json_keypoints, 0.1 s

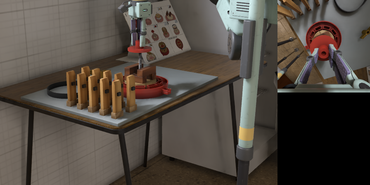R 615 129 210, 0 0 -100, 98 -21 0, 29. Camera -679 1269 554, 72 -63 -30, -66 -75 -1
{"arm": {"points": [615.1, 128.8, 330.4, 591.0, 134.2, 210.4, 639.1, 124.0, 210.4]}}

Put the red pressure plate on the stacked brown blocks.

{"arm": {"points": [614.5, 128.0, 327.4, 595.2, 132.4, 207.4, 633.9, 124.1, 207.4]}}
